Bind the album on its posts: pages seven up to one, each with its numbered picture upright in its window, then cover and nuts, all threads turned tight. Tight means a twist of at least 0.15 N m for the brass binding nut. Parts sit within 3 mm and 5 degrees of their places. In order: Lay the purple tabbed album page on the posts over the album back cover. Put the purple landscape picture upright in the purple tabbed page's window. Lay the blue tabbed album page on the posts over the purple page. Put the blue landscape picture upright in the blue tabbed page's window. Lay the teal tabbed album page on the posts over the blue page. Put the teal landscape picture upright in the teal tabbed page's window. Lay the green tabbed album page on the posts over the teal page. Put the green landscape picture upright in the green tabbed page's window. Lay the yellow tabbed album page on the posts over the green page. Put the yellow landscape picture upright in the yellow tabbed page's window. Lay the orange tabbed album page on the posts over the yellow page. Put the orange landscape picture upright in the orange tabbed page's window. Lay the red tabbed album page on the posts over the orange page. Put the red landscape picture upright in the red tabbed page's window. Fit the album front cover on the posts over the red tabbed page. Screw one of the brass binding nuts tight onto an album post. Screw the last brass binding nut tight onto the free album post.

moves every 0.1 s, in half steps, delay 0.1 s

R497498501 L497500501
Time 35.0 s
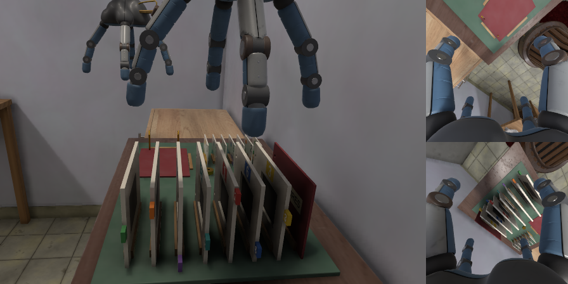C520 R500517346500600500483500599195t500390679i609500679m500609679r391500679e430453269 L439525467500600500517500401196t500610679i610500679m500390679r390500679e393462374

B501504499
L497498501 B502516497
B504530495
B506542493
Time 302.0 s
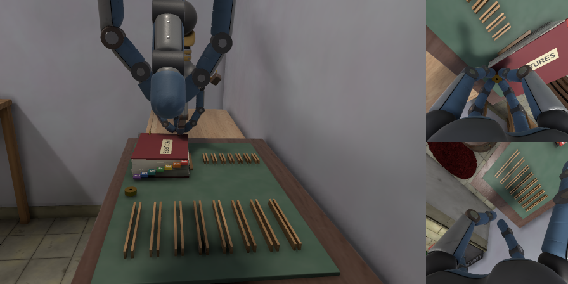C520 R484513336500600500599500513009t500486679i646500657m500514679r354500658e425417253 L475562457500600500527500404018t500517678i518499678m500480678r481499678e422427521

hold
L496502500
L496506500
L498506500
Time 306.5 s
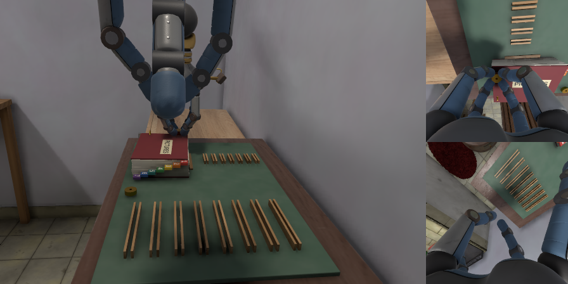C520 R484513336500600500599500513009t500486679i646500657m500514679r354500658e425417253 L475563456500600501573501432019t500518679i519499679m501480679r481498678e421433523

L496500500500438500500t500502500i501500500m500499500r499500500
L498498502500414500500t500502499i501500499m500498499r498500499e502504498
L498496502500408498500t500505499i504499499m499496499r495500500
L498496502500408498500t500506500i505499499m499494500r494501500e502502498
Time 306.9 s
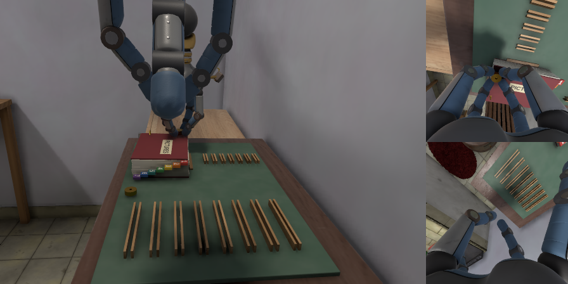C520 R484513336500600500599500513009t500486679i646500657m500514679r354500658e425417253 L475563456500600501596500472024t500521678i522500679m502477679r479498678e421432523

L496496502498408500500i505500500m499496501e505502494
L498496500500408500500i502501501m499499501r498501501
L498498500500408500500i500501500e502506498
L498498500500410500500r500501500
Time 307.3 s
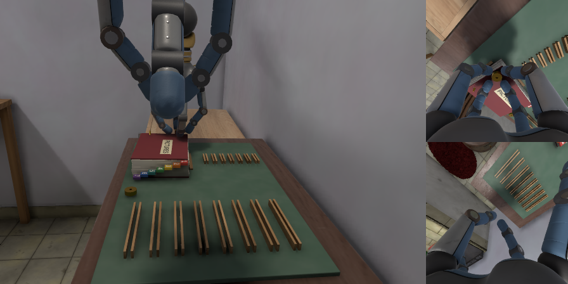C520 R483513336500600500599500513009t500486679i646500657m500514679r354500658e425417253 L475563456500600500591500541034t500526679i527500679m500473679r474499679e421432523

L498498502500410500500r500501500e505502494
L498498502500408498500
L498498502500408498500e502506498
L498498500500408500500e502504498
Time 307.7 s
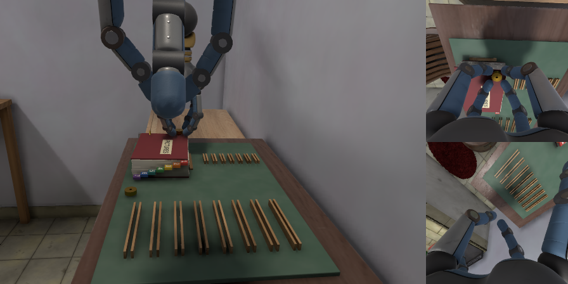C520 R484513336500600500599500513009t500486679i646500657m500514679r354500658e425417253 L475563456500600500543500590033t500526679i526500679m500474679r474500679e421432523

L498498500500410500500
L498498502500410500500e502504498
L498500502500408500500e505502494
L498498500500408500500
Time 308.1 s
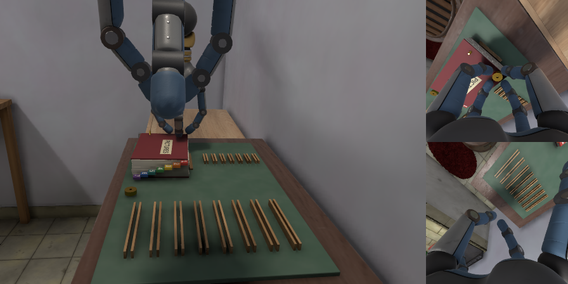C520 R484513336500600500599500513009t500486679i646500657m500514679r354500658e425417253 L475563457500600500475500597033t500526679i526500679m500474679r474500679e421431523

L496498500500408500500e502502498
L498498502500410500500
L498500502500410500500e502504498
L498500500500408500500
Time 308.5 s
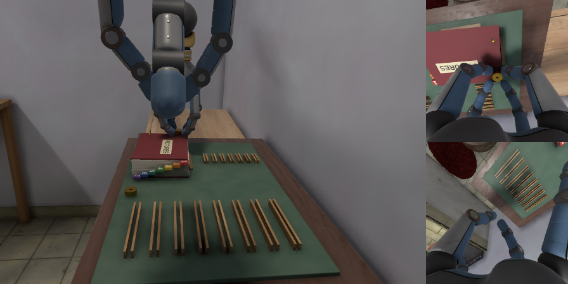C520 R483513336500600500599500513009t500486679i646500657m500514679r354500658e425417253 L475563456500600500419500558033t500526679i526500679m500474679r474500679e421431523

L498498500500408498500e505500494
L498498502500408498500
L498498502500410500500e502504498
L496500500498410500500
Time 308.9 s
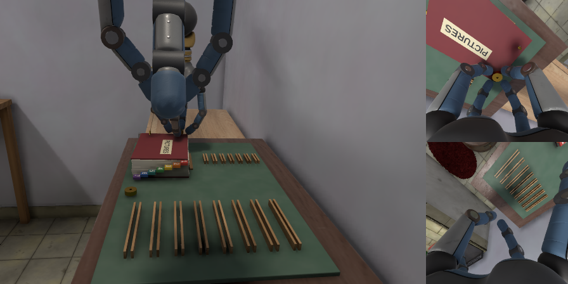C520 R484513336500600500599500513009t500486679i646500657m500514679r354500658e425417253 L475563457500600501400500491033t500526679i526500679m500474679r474500679e422431522

L498498500500408498500e502504498
L498498502500408500500e505500494
L498498500500410500500
L498500500500410498500e502504498
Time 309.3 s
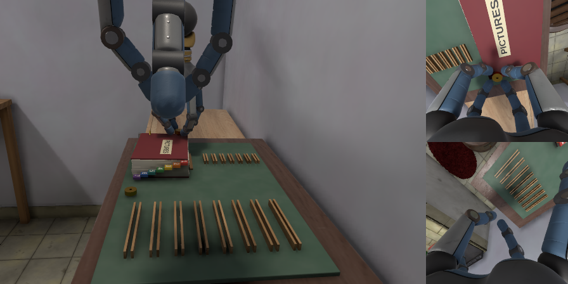C520 R484513336500600500599500513009t500486679i646500657m500514679r354500658e425417253 L475563457500600500430500429033t500526679i526500679m500474679r474500679e422431522

L498502500500408498500e505502494
L498500502500408500500
L496500500498410500500e505502494
L496500500498434498500
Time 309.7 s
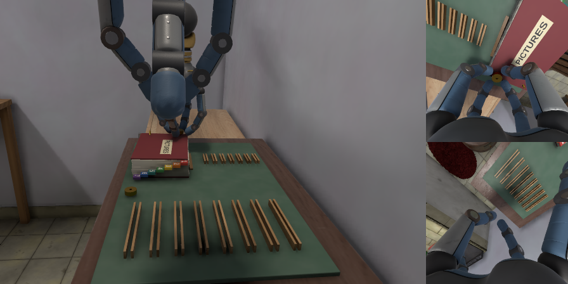C520 R484513336500600500599500513009t500486679i646500657m500514679r354500658e425417253 L475563456500600500492500400033t500526679i526500679m500474679r474500679e422430522

L498498502500470498500
L498500502
hold
Lm500501500r501500500
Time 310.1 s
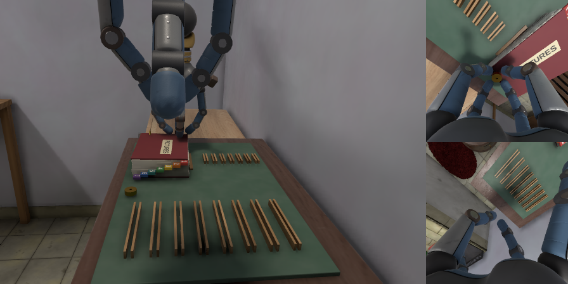C520 R483513336500600500599500513009t500486679i646500657m500514679r354500658e425417253 L475563456500600500514500401033t500526679i526500679m500474679r474500679e422430522

L498498502500496500500t500496500i495500500m500506500r505500500
L496498502500486500500
L496500502500482500500t500495500i495500500m500506499r505500500
L498500502500480500500t500495500i496500500r504500500
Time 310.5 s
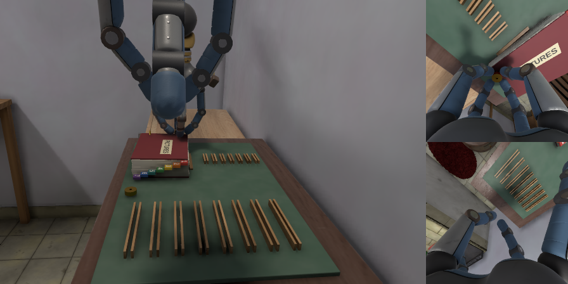C520 R484513336500600500599500513009t500486679i646500657m500514679r354500658e425417253 L474563457500600500523500403024t500522679i522500679m500479679r478500679e422430522

L498500502500510500500t500499499i497500498m500505498r504500498
L498500500500556500500t500497498i493500496m500509496r507500496e504508496
L498498500500584500500t500494496i489500494m500512493r511500493
L498498500500592500500i490501495m501511494r509499495e502506498
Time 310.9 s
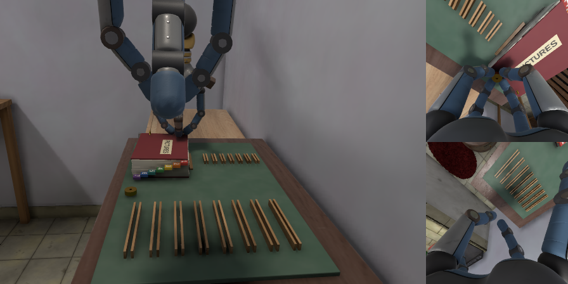C520 R484513336500600500599500513009t500486679i646500657m500514679r354500658e425417253 L475564457500600500490500401020t500520678i520500678m499481678r481501678e422431522

L498498500500594500500e505504494
L498496500500594500500
L498496500500592500500e502506498
L498496500500592500500m502510495
